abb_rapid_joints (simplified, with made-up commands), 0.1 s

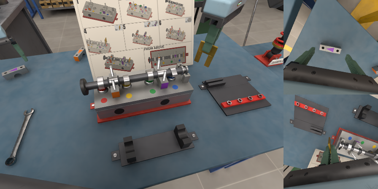R joints 146 23 -99 78 -69 96 1, 568 -125 1025, 0 -1 -100, -80 60 0, 4. L joints 126 64 -87 66 89 -98 -133, 551 561 910, -1 1 -100, 71 -70 -1, 100. Torso joints 337. Base. Head 8 51. Camera 212 10 1231, 62 8 -78, 13 -99 0
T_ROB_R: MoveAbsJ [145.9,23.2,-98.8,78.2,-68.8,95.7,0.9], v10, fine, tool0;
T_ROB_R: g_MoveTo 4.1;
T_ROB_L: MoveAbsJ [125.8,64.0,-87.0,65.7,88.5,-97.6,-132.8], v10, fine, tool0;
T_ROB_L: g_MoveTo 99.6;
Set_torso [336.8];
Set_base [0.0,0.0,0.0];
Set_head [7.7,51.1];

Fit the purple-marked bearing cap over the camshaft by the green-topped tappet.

T_ROB_R: MoveAbsJ [148.2,19.0,-99.3,77.0,-66.2,95.3,24.6], v300, fine, tool0;
T_ROB_R: g_MoveTo 0.0;
Set_base [-0.1,-0.1,0.0];
